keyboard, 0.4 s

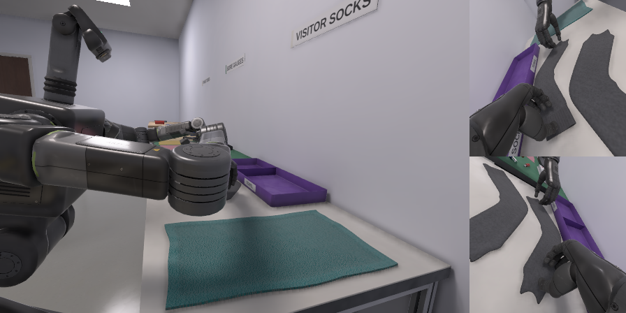R -43 254 771, 1 100 4, 24 -4 97, 32, tips 15 24 124, 21 70 125, 4 71 125, -12 71 122, -28 73 109. L -114 254 1064, 3 100 -3, -66 4 75, 32, tips 15 -23 124, 21 -70 125, 4 -70 125, -12 -71 122, -27 -73 110. Base. Camera 1109, 1 18 98, 100 -4 0

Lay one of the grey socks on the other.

R> f18 j1 L> a2 f16 w1 i1
